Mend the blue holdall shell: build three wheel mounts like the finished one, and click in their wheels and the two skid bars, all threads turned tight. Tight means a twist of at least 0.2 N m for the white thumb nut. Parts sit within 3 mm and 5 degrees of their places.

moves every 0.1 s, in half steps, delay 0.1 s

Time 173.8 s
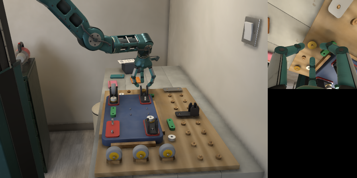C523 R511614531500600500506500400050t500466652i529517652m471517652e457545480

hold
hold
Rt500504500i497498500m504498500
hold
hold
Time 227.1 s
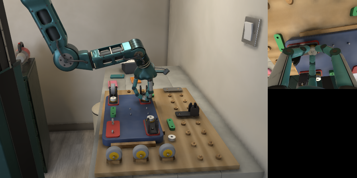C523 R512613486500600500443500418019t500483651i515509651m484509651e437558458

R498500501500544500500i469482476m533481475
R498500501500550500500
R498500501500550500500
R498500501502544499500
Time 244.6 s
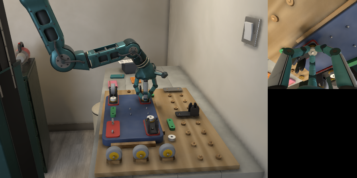C523 R512613486500600499412500453019t500484651i515509651m483510652e434559459

Rt499523486i468486476
Rt499523486i468486476
R496498502t500513493i480492489m520489488
Rt500501499i498499499m502499499
Rt500499500i501500500m499500500
Rt500499500i501501500
Rt500499500i501501500m499501500
Rt500498500m498501500
Rt500491500i507504500m493504500
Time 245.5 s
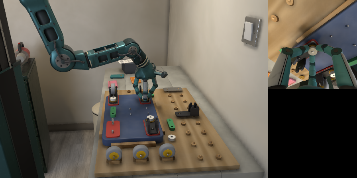C523 R512613486500600499411500454025t500481651i518510652m481511652e433559459

Rt500485500i512507500m491505500
Rt500488501m492505500
Rt500494501i506503501
hold
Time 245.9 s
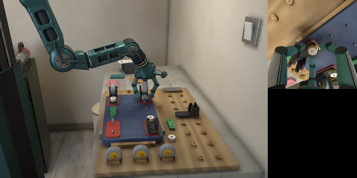C523 R512613486500600499411500454048t500467652i528516652m473516652e433559459

hold
R500498500
R500496500
R500490500
R501478502
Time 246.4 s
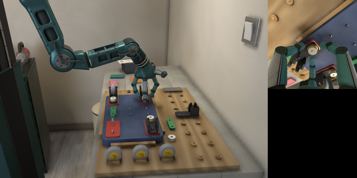C523 R512612486500600499411500454050t500466652i529517653m471517652e433559459

R508458507500496500500
R519434522500486500500
R534416541500474500500
R551404561500462500500
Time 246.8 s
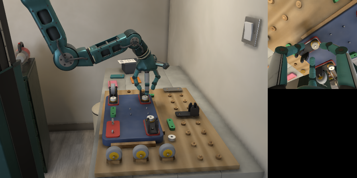C523 R514602489501600499415500448050t500466652i529517653m471517652e436558460

R561398571501452502500
R564394577501448502500
R561392576501448502500
R560392572500448500500
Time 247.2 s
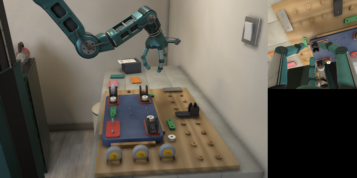C523 R527580504500600500437500422050t500466652i529517653m471517652e455549468

R556390570500448500500
R554392566500448500500
R555390564503448501500
R554390562503450501500
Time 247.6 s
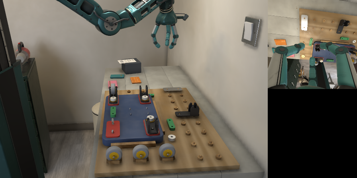C523 R538558519500600499470499404050t500466652i529517653m471517652e475530478

R549396553502454499500
R541412542502460499500
R527438529502472499500
R513470516500484500500
